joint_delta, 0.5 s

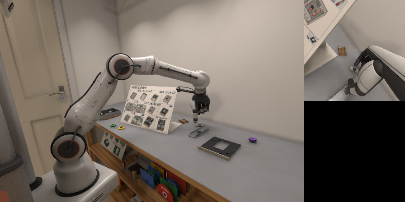R joints 35 33 75 16 63 -81, 687 -301 63, -5 2 -100, 97 24 -5, 36, tips 22 27 166, 22 107 170, 9 62 105, -14 57 94, -30 56 85. Torso joints 355. Base. Camera -217 -586 419, 81 54 -23, 54 -84 -7

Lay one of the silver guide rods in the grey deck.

R491532454506564429476t502513489i503479486m500499499r500499499l500500500 B500500500
